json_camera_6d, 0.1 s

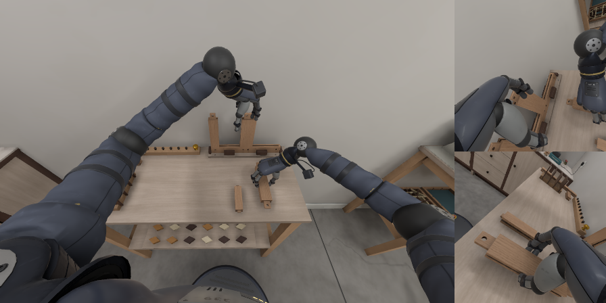R 153 135 645, -6 74 67, -100 -3 -6, 37, tips 15 21 124, 23 73 126, 6 73 125, -10 40 60, -21 40 55. L 65 -103 525, -1 68 73, -70 52 -49, 77, tips 15 -1 125, 24 -92 126, 6 -92 126, -10 -40 66, -22 -39 60. Base. Head 12 47. Camera 617, 0 -68 -73
{"right": {"position": [0.153, 0.135, 0.645], "rotation": [0.021, 0.671, -0.742, -0.998, -0.032, -0.057], "gripper": 0.037, "thumb": [0.015, 0.021, 0.124], "index": [0.023, 0.073, 0.126], "middle": [0.006, 0.073, 0.125], "ring": [-0.010, 0.040, 0.060], "little": [-0.021, 0.040, 0.055]}, "left": {"position": [0.065, -0.103, 0.525], "rotation": [0.711, 0.519, -0.475, -0.704, 0.519, -0.486], "gripper": 0.077, "thumb": [0.015, -0.001, 0.125], "index": [0.024, -0.092, 0.126], "middle": [0.006, -0.092, 0.126], "ring": [-0.010, -0.040, 0.066], "little": [-0.022, -0.039, 0.060]}, "base": [0.000, 0.000, 0.000], "head": [0.209, 0.821]}

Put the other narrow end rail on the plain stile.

{"right": {"position": [0.118, 0.144, 0.603], "rotation": [0.097, 0.638, -0.764, -0.971, -0.109, -0.214], "gripper": 0.022, "thumb": [0.016, 0.037, 0.121], "index": [0.023, 0.064, 0.124], "middle": [0.006, 0.065, 0.123], "ring": [-0.010, 0.040, 0.058], "little": [-0.021, 0.040, 0.053]}, "left": {"position": [0.065, -0.102, 0.525], "rotation": [0.711, 0.519, -0.475, -0.703, 0.519, -0.486], "gripper": 0.076, "thumb": [0.015, -0.001, 0.125], "index": [0.024, -0.092, 0.126], "middle": [0.006, -0.092, 0.126], "ring": [-0.010, -0.040, 0.066], "little": [-0.022, -0.039, 0.060]}, "base": [0.000, 0.000, 0.000], "head": [0.211, 0.820]}
